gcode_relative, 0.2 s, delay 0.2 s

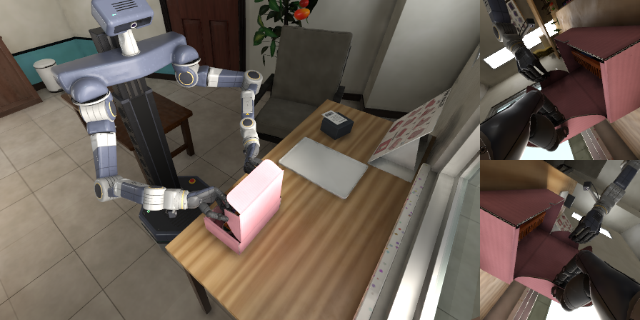R 685 -115 951, 97 14 -21, -14 99 0, 0, tips 16 32 123, 21 44 123, 3 44 124, -12 47 122, -27 49 109. L 675 88 952, 98 1 -21, -1 100 1, 0, tips 16 -32 123, 21 -44 123, 4 -44 123, -12 -45 120, -27 -49 109. Base. Camera 1030 -390 1621, -51 50 -70, 71 70 -2

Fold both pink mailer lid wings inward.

T1 G91 G1 X-10.1 Y-1.5 Z-9.4
T1 M100 (middle) -0.2 -1.0 -1.2
T2 G91 G1 X-12.5 Y-0.2 Z-10.0 A-0.3 B-0.3 C0.4 S0.0
T2 M100 (ring) -0.1 -1.4 1.2
